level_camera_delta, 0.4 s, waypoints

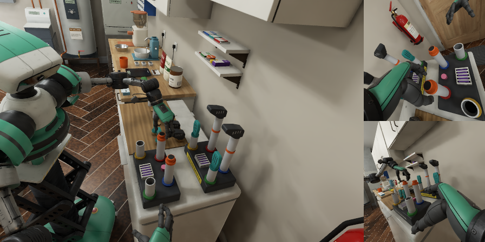R -30 679 341, -34 45 83, 72 -45 53, 96, tips 15 -12 123, 21 106 124, 4 106 125, -13 107 122, -28 104 102. L -20 617 725, 1 100 0, -76 1 65, 59, tips 15 -9 125, 24 -83 126, 6 -83 125, -10 -42 59, -22 -41 53. Base. Camera 857, 7 60 80, 99 -12 0

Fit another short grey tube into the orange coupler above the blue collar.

R500500500t500500500 L484477580500495500504t500501500i500498500m500497500r500501506l501501505 B500500500
